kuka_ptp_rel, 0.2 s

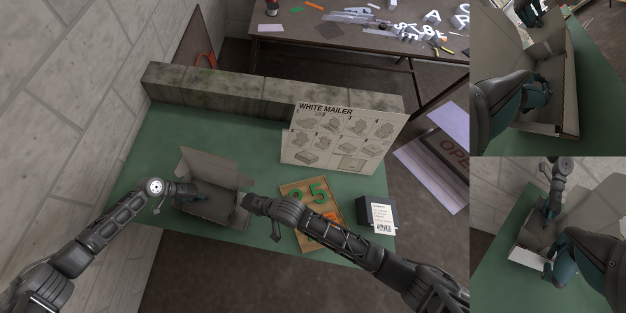R joints 4 40 -51 113 30 -46 -5, 341 -75 945, 1 0 -100, 55 84 0, 0, tips 16 33 108, 20 47 106, 7 44 66, -10 41 60. L joints 22 38 -56 78 83 -48 -73, 424 165 870, 0 0 -100, -8 100 0, 0, tips 33 -78 95, 29 -110 121, 5 -40 64, -10 -38 59. Torso joints 597. Base. Head -5 66. Camera 220 -5 1738, 41 -4 -91, -9 -100 0

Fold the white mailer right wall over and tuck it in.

R: PTP_REL {A1 1.59, A2 -2.05, A3 -0.09, A4 1.10, A5 -0.68, A6 -3.49, A7 1.13}
R: SET_index({index_x 0.8, index_y -0.9, index_z -1.3})
R: SET_middle({middle_x 0.0, middle_y 0.0, middle_z -0.9})
R: SET_ring({ring_x 0.0, ring_y 1.2, ring_z -1.7})
L: SET_index({index_x 0.0, index_y 1.2, index_z -0.1})
